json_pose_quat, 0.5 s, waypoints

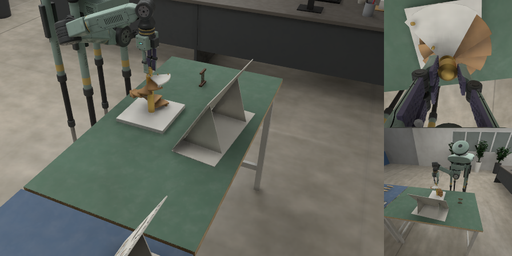R 611 -172 238, 0 0 -100, 12 -99 0, 27. Base. Camera 1628 -1173 947, -50 64 -58, 78 62 1
{"arm": {"position": [0.611, -0.172, 0.238], "rotation": [0.001, 0.998, 0.062, -0.001], "gripper": 0.027}, "base": [0.000, 0.000, 0.000]}

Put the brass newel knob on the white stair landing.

{"arm": {"position": [0.611, -0.171, 0.227], "rotation": [0.000, 0.988, -0.152, -0.001], "gripper": 0.016}}
